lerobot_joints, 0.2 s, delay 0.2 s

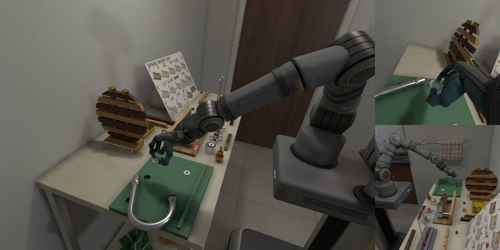R joints -76 41 -49 103 10 12 71, 527 273 102, 20 37 -91, 88 -47 0, 13, tips 14 20 91, 14 56 92, 6 37 56. Torso joints 573. Base. Camera 303 693 493, 27 -83 -49, -94 -34 6
{"j1.pos": -75.7, "j2.pos": 40.9, "j3.pos": -49.5, "j4.pos": 103.2, "j5.pos": 9.9, "j6.pos": 12.1, "j7.pos": 71.1, "grip.pos": 16, "thumb_x.pos": 14.3, "thumb_y.pos": 20.5, "thumb_z.pos": 91.0, "index_x.pos": 14.4, "index_y.pos": 55.6, "index_z.pos": 91.6, "middle_x.pos": 5.6, "middle_y.pos": 36.6, "middle_z.pos": 56.1, "t1.pos": 573.5, "forward.pos": 0.0, "left.pos": 0.0, "turn_left.pos": 0.0}

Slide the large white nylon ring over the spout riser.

{"j1.pos": -73.3, "j2.pos": 25.9, "j3.pos": -54.8, "j4.pos": 117.0, "j5.pos": 4.7, "j6.pos": 7.8, "j7.pos": 63.3, "grip.pos": 0, "thumb_x.pos": 13.4, "thumb_y.pos": 22.6, "thumb_z.pos": 89.7, "index_x.pos": 14.8, "index_y.pos": 51.8, "index_z.pos": 90.0, "middle_x.pos": 5.5, "middle_y.pos": 36.6, "middle_z.pos": 57.1, "t1.pos": 573.4, "forward.pos": 0.1, "left.pos": -0.1, "turn_left.pos": 0.0}
